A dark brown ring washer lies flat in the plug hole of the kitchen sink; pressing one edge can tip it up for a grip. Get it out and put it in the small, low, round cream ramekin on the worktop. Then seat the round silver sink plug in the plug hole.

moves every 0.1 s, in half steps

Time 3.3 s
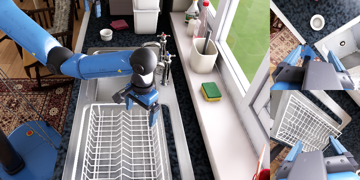C545 R506651374500600500573500432094e433616407 L439655569500600500573500431094e361609541

R493498503500500500460 L492500498
R497504514498502498460 L491500514500498500500
R489514539497504493460 L478500534500494500500
R484522564496504489500 L467500554500488498500
R482524582496504483460 L460500569500486498500
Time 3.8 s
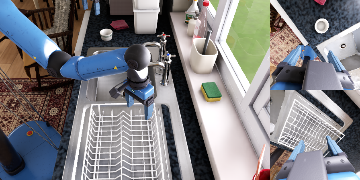C545 R505655384506600497571494430070e430624413 L436655577500600501577500436094e360610545

R480528592496506481460 L454500576500486500500
R478530598498508483463 L452498575500484500500
R478532600501508488500 L454498568500484500500
R478536600504508493500 L458500560500486500500
R478536600507506495500 L462500551500490500500
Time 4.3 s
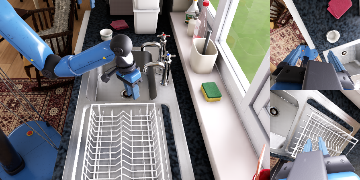C545 R500664412518598496564485425025e416640428 L425655597500600500585500447094e354609555

R475534601507506497500 L466498544500490500500
R475534601506508499500 L469498536502492498500
R475534601506508499500 L471500530502494498500
R474532601508506502500 L478502518500496500500
R474532601507506504500 L489500506
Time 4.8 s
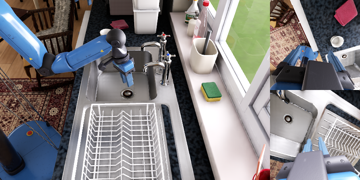C545 R494673440518598501559490420025e406646438 L419655605500600500588500452094e351610559

R475534601505506505500
R475536601505506507500
R474536601504508509500
R474534601504508511500
R476538599502508511500
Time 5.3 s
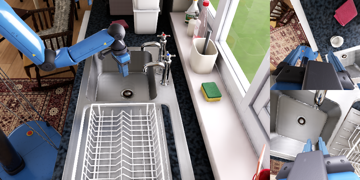C545 R488683468510599502553497415025e403647448 L420655605500600501588500452094e351609559

R479544596500508510500
R484552591500506510500
R491560586501506506500
R498566573502508502500
R505570561502508502500
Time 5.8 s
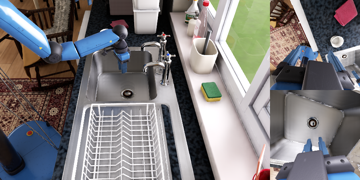C545 R486698490503600501548499412025e407644457 L420655605500600501588500452094e351609559

R510566547500506500500 L492500498
R513560536500504498500
R513554523502504498500
R511546515502504498500
R507530506
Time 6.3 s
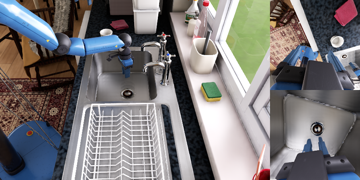C545 R490716500502600501543500410025e415637464 L419655605500600501588500452094e351610559

R500510500
hold
hold
hold
L494500499
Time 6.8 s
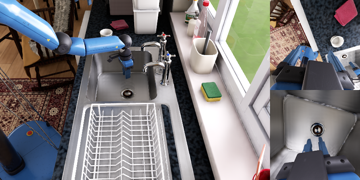C545 R490716500503600502543500410025e416636464 L419655605500600500588500452094e351610560

R494498499 L492500498
R492498498
L492502498
hold
hold
hold
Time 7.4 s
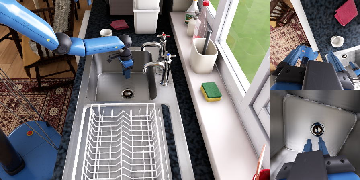C545 R490716500503600502543500410025e415637464 L419655605500600500588500452094e351610559

R494502499 L494504499
R494514499e529492507 L494516499e521488498
R494528499e530512505 L494532499e521506498
R494542499e529520507 L494546499e521514498
R496550499e533514507 L494552499e521516497
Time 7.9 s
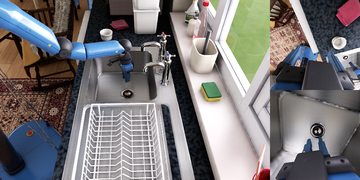C545 R490725500503600502543500410025e415643464 L419663605500600501588500452094e351616559

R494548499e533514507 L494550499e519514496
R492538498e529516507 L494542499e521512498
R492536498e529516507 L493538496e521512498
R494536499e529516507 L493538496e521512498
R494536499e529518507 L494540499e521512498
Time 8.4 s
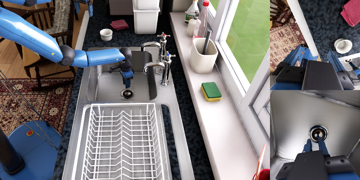C545 R490736500503600502543500410025e416653465 L419674605500600500588500452094e351628559

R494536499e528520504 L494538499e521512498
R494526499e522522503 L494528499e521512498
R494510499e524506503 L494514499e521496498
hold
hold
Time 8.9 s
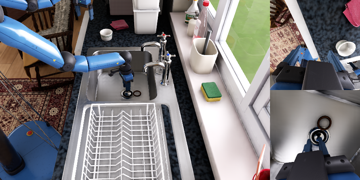C545 R490741500503600502543500410025e416662464 L419680605500600501588500452094e351635560

hold
hold
hold
R511482498500496498500
R528462496500492498500
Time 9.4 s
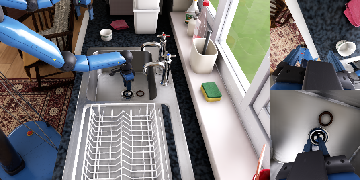C545 R493739499504600502545500411025e416661464 L419680605500600500588500452094e351635560

R538450496501488496500
R542446497503486497500
R542448497502486498500
R538450496500488498500
R530456496501490496500
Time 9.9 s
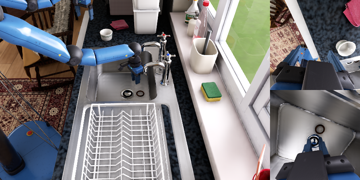C545 R504727499505600504555500416025e425654465 L419680605500600501588500452094e351635560

R523464497501492496500
R511480498
R498492498500498500500
hold
hold
hold
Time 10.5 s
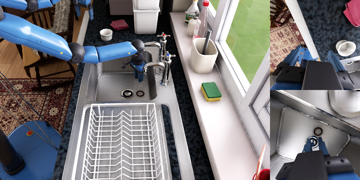C545 R509722499506600504558500419025e428650466 L419680605500600500588500452094e351635560

R490506500e526480502 L494510499e519482498
R490522500e526496502 L494526499e519498498
R492538498e528506502 L495540497e519512498
R494546499e530508503 L495550497e519516496
R494546499e530506503 L496550499e519516498
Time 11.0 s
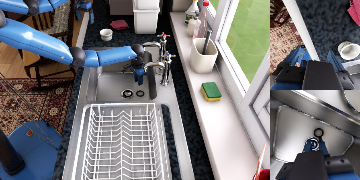C545 R508730499506600504558500419025e428657466 L419688605500600500588500452094e351642559

R492540498e528510502 L494544499e519514498
R490536498e526512502 L494538499e519514498
R491534496e524512501 L494538499e519514498
R493528496e524514501 L494530499e519512498
R492514498e522504501 L494516499e519502498
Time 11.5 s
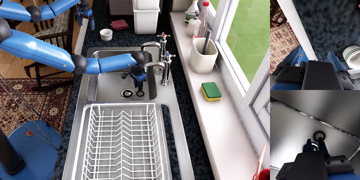C545 R508741499506600504558500419025e429669466 L419699605500600501588500452094e351653559

hold
hold
hold
hold
R492516498
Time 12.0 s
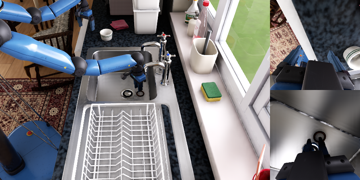C545 R508742499506600504558500419025e428670466 L419699605500600501588500452094e351654560

R491530496
R491528496
R491520496
R489508495
hold
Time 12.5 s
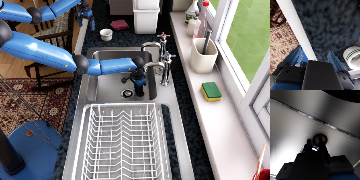C545 R509749499506600504558500419025e430668466 L419700605500600500588500452094e351654560

R488494497
hold
hold
hold
R490494498500500500474
hold
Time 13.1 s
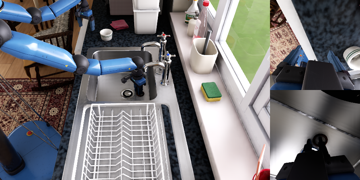C545 R509749499506600504558500419025e430668467 L419700605500600500588500452094e351654560

R489496495
hold
hold
hold
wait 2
R476488497
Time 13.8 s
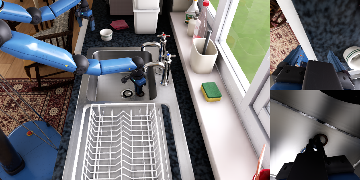C545 R508749499506600504558500419013e430668467 L419700605500600500588500452094e351654560

R466476498502498500500
R458460503504498501500
R454446506503498503500
R458426513506496501500
R469408522508494502500
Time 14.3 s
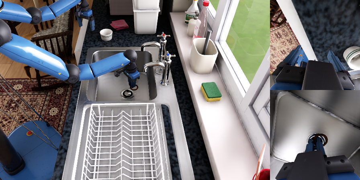C545 R499736500505600508560503420013e419679463 L419700605500600500588500452094e351654560

R479400528509494498500
R484396533511496494500
R483396539514496491500
R481400547517494489500
R475406558516494491500
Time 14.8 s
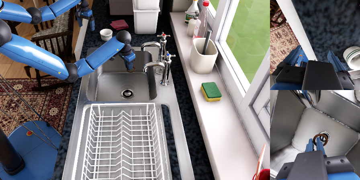C545 R493706511511597522564509424013e417680465 L419700605500600500588500452094e351654560

R468414569516494493500
R462428578513494497500
R457440585512492503500
R453452590509492504500
R449464593509494506500
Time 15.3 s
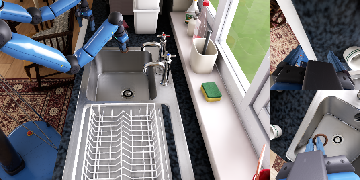C545 R483689534509594533569518430013e418675475 L419700605500600501588500452094e351654560

R446474595508494510500
R446482597506492511500
R444486596501492513500
R442488594499494514500
R445490590497496516500
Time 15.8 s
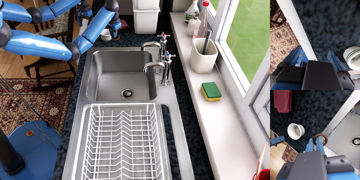C545 R468684561495594534570528434013e416666489 L419700605500600501588500452094e351654560

R446494586494496517500
R450498579493496515500
R456504570493496513500
R462506561496496509500
R466508552499496506500
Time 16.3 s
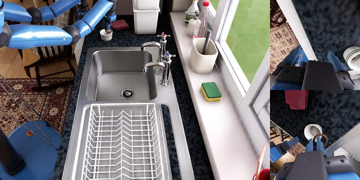C545 R456685581482594528569532435013e416650503 L419700605500600501588500452094e351654560

R472508543
R476508534502500502500
R483504521
hold
R496500499
hold
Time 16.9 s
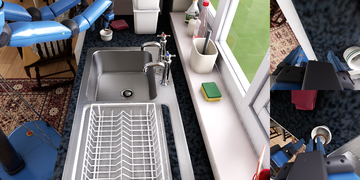C545 R452686588480594528569534436013e414644508 L419700605500600500588500452094e351654560

R495500497
R495512497
R495530497
R497540497
R497544497
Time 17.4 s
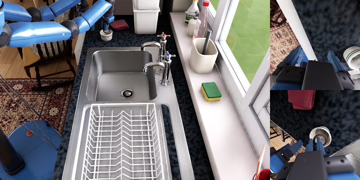C545 R452692588480594528569534436013e414645507 L419700605500600500588500452094e351654560

R495540497
R495532497
R495524497
R495518497
R495510497
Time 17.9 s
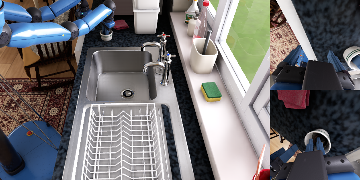C545 R453700588480594528569534436013e414647507 L419700605500600501588500452094e351654560

R495502497
hold
R495500497500498500500
hold
hold
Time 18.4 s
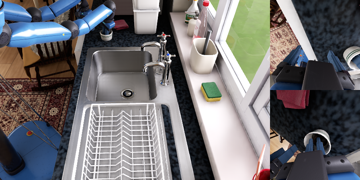C545 R453701588480594528569534436013e414646507 L419700605500600500588500452094e351654560

R493500494500500500510
R493500494500500500506
hold
hold
hold
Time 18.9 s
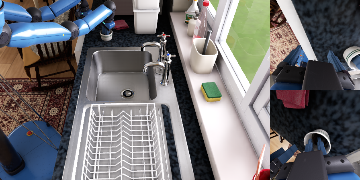C545 R453701588480594528569534436019e414646507 L419700605500600500588500452094e351654560

hold
hold
hold
R495478497
R495458497
R498440491
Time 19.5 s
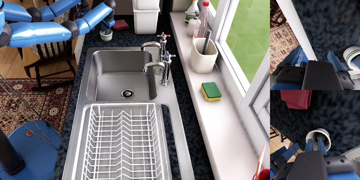C545 R453696588480594528569534436019e414646507 L419700605500600500588500452094e351654560

R504434480500502498500
R523450452500508492500
R540474423499514487500
R549492407501516486500
R555500402502518484500
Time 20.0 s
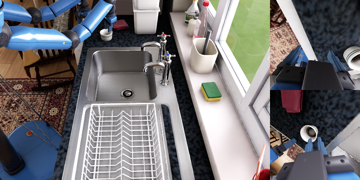C545 R460685576489595530566530431019e415658499 L419700605500600500588500452094e351654560

R554502403502518484500
R552500403502518482500
R552500403500518482500
R554500403500518484500
R555500402498518483500
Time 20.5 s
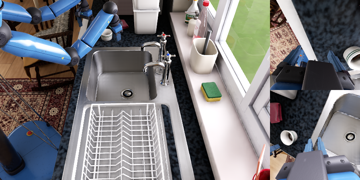C545 R478684546512594533556521420019e416671483 L419700605500600500588500452094e351654560

R553502401498518483500
R553500401497518485500
R555500402495518487500
R556500404494518489500
R559502409494518489500
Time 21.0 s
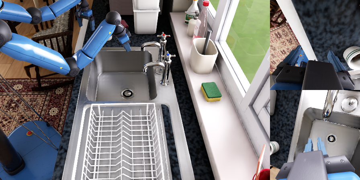C545 R494684519529592526544511411019e418677471 L419700605500600500588500452094e351654560

R570506417494518489500
R578510427494518490500
R585512441495518493500
R588514456495516493500
R584516474496514491500
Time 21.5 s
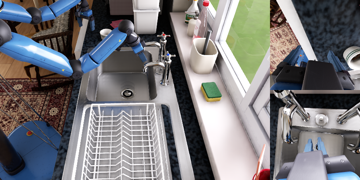C545 R517687500540590516529504404019e426673465 L419700605500600501588500452094e351654560

R575516486496514489500
R564514496498512491500
R555512500498510491500
R544510504500508492500
R532508505499506494500
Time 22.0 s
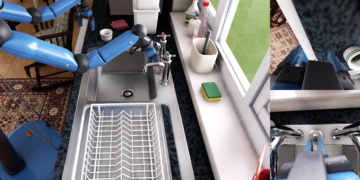C545 R536692498548587510519500402019e433665466 L419700605500600501588500452094e351654560

R515504505
hold
hold
hold
hold
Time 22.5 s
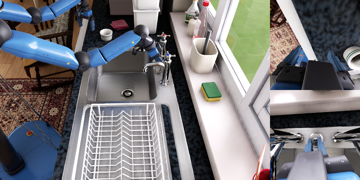C545 R538692499549587509518500402019e434663466 L419700605500600500588500452094e351654560

hold
R500514500500500500520
R506528499
R506530499
R504526501
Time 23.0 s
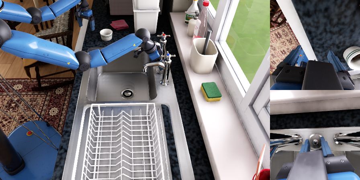C545 R540698499549587509518500402039e435663466 L419700605500600500588500452094e351654560

R500522500
R498514500
R496506499
hold
hold
R494500499500500498460
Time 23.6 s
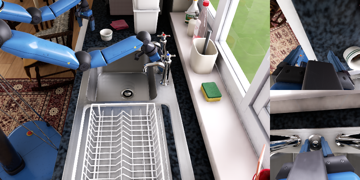C545 R541701499549587509518500402039e435662466 L419700605500600500588500452094e351654560

hold
hold
hold
hold
R494498501
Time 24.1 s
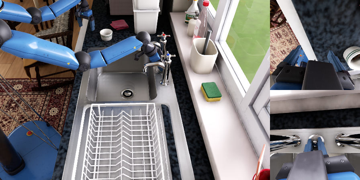C545 R541701499550586509518500402019e435663466 L419700605500600500588500452094e351654560

hold
hold
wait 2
R488482499
R478466497500502500500
R466466497500508500500
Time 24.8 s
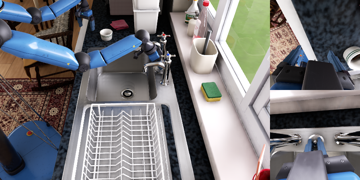C545 R540699499550586509517500402019e434664466 L419700605500600500588500452094e351654560

R454476494500518500500
R445490490500528500500
R441502489500534500500
R441508489500536500500
R439510489498536500500
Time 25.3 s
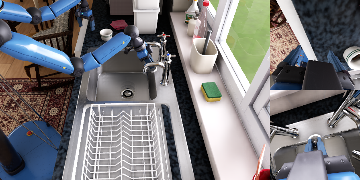C545 R525695497550586496491501400019e425673467 L419700605500600500588500452094e351654560

R439512489498538502500
R439516489500538502500
R439522487500538500500
R443526489500536500500
R449534491500536500500
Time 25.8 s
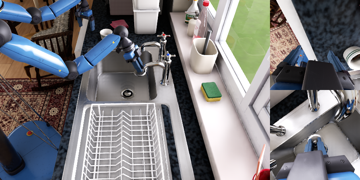C545 R510701493545587479457501410019e416680469 L419700605500600500588500452094e351654560

R457542492500536500500
R469550493500536500500
R479556495500536502500
R484558498500536500500
R488556499500536500500
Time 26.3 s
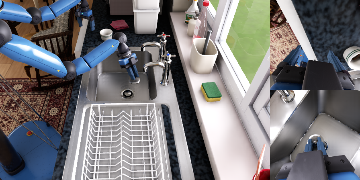C545 R503715492535587464428500431019e413681470 L419700605500600501588500452094e351654560

R485556501500536500500
R481554502500536500500
R475552503500534500500
R474546505502532498500
R473542502502530498500
